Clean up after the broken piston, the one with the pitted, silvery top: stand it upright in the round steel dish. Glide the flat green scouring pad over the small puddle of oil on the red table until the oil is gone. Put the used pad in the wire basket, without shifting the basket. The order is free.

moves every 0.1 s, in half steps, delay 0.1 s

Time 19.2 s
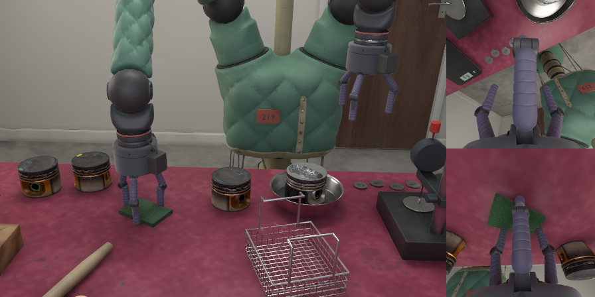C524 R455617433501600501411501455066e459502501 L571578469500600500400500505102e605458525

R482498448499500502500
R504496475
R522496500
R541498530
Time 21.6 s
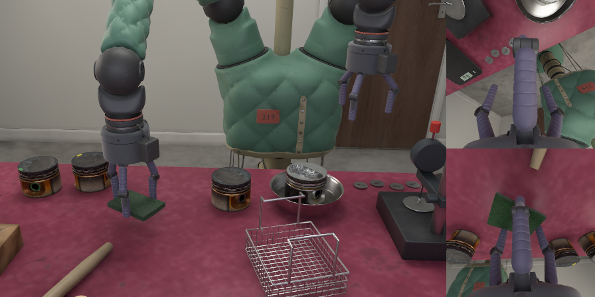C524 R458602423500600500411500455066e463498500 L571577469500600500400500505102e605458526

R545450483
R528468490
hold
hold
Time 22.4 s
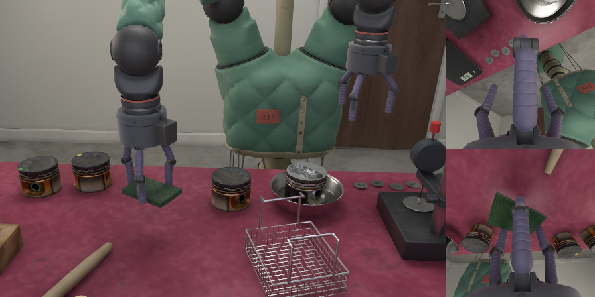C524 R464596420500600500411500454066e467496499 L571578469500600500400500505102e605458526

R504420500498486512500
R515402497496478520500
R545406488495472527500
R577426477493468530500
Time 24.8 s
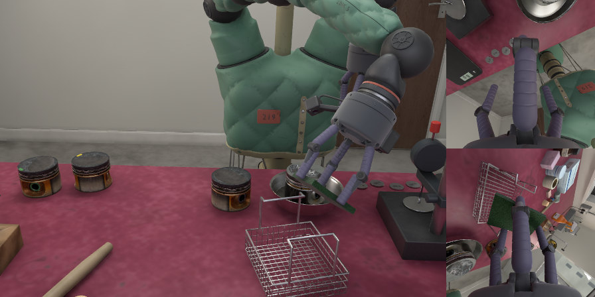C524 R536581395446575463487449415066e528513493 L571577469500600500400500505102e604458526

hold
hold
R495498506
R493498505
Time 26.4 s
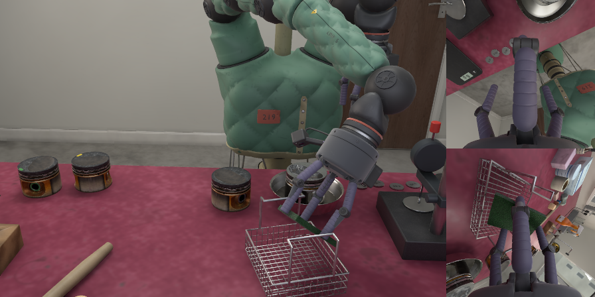C524 R529599393445575463488449415066e526524491 L571578469500600500400500505102e605458526

R482546495
R483540498
R488528501
R493512501498500499510
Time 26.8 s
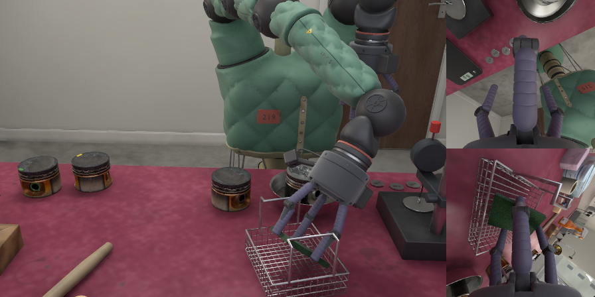C524 R527606392445575463488449415066e526530490 L571578469500600500400500505102e605458526

hold
R498496504
hold
hold
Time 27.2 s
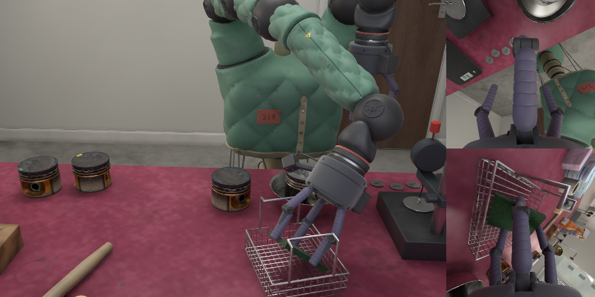C524 R527607392445575462487448415075e526531490 L571577469500600500400500505102e605458526

hold
hold
hold
hold
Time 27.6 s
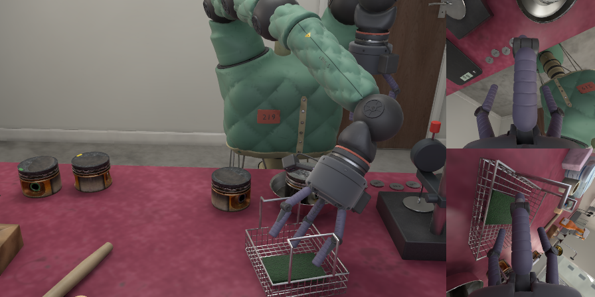C524 R527607392445575462487448415076e526531490 L571578469500600500400500505102e605458526

R503478506
R509458509
R516434513
R521422516
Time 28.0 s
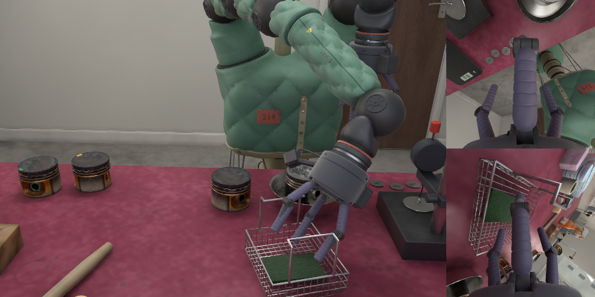C524 R528602393445575462488448415076e526526490 L571578469500600500400500505102e605458526

R523414517
R525412518
R525412518
R522410518500500500507
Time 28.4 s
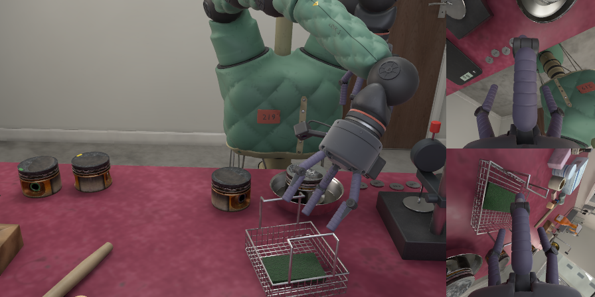C524 R532589395445575462488448416076e527516492 L571578469500600500400500505102e605458526

R516410524
R509408534500500500520
R499406549
R492404559503500499522
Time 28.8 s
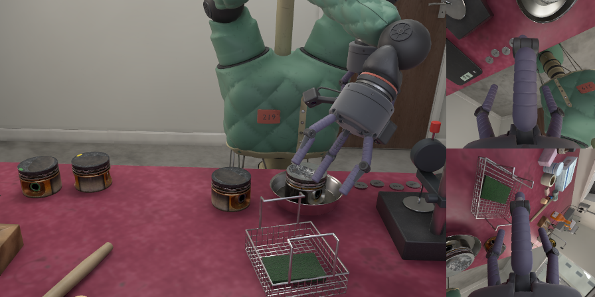C524 R535575399445575462488448416093e526503496 L571578469500600500400500505102e604458526

R487418559
R488436548
R490462531
hold
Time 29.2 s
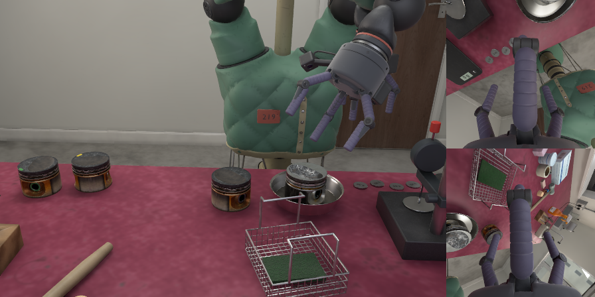C524 R534563407446575462488449415102e522490501 L571577469500600500400500505102e605458526

R496492507
hold
hold
hold
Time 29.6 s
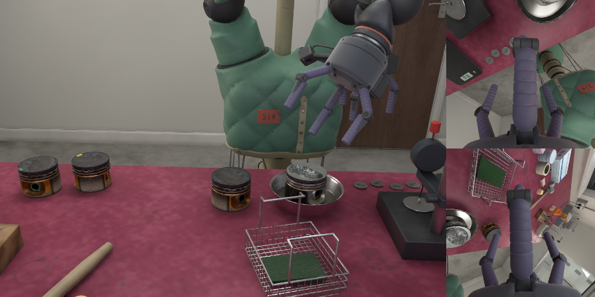C524 R533563408446575463488449415102e522489501 L571578469500600500400500505102e604458526

hold
R499496502
hold
hold
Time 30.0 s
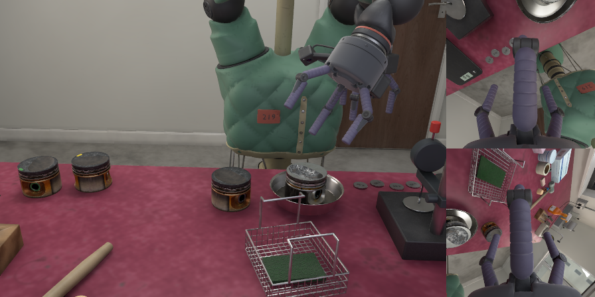C524 R533563408446575463488449415102e522489501 L571578469500600500400500505102e604458526

R499496502
hold
hold
hold
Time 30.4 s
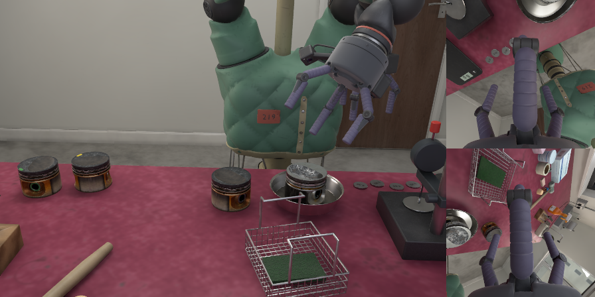C524 R534563407446575463488449415102e522490501 L571578469500600500400500505102e604458526

hold
hold
hold
hold
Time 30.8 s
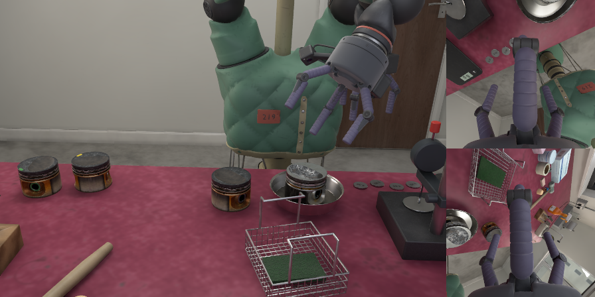C524 R534563407446575463488449415102e522490501 L571578469500600500400500505102e605458526

hold
hold
hold
hold
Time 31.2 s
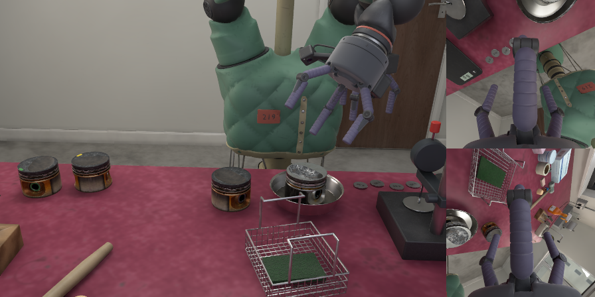C524 R534563407446575463488449415102e522490501 L571578469500600500400500505102e605458526

hold
hold
hold
hold
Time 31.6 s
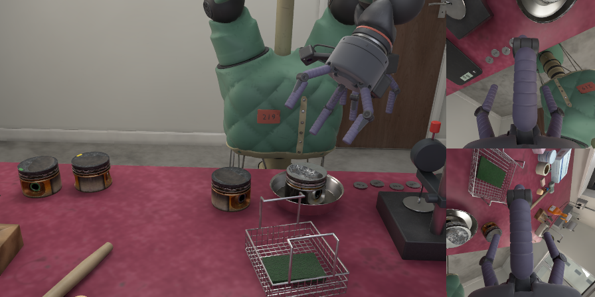C524 R534563407446575463488449415102e522490501 L571578469500600500400500505102e605458526

done
